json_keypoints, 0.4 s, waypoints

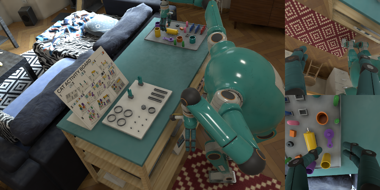R 425 -596 928, -1 1 -100, 39 92 1, 53, tips 0 -36 145, 12 34 146, -12 34 146. L 241 378 1007, 0 0 -100, 0 -100 0, 126, tips 0 75 145, 12 -74 147, -12 -74 147. Base. Camera 230 996 1923, 20 -66 -72, -98 -14 -14
{"right": {"points": [425.7, -597.6, 1048.3, 410.4, -629.3, 927.9, 439.0, -562.3, 928.7], "thumb": [0.0, -35.7, 145.2], "index": [11.5, 33.9, 146.5], "middle": [-11.5, 34.4, 146.3]}, "left": {"points": [240.9, 378.1, 1127.4, 241.2, 304.9, 1007.5, 241.2, 451.0, 1007.3], "thumb": [0.0, 75.1, 145.4], "index": [11.5, -74.0, 146.6], "middle": [-11.5, -74.0, 146.6]}, "base": [0.0, 0.0, 0.000]}

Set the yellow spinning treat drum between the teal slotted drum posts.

{"right": {"points": [402.9, -680.5, 1019.7, 387.6, -713.3, 899.7, 415.6, -646.2, 899.8], "thumb": [0.0, -35.9, 145.0], "index": [11.5, 34.4, 146.1], "middle": [-11.5, 34.1, 146.1]}, "left": {"points": [241.3, 378.2, 1127.4, 241.5, 305.1, 1007.4, 241.5, 451.2, 1007.3]}, "base": [0.0, 0.1, 0.000]}
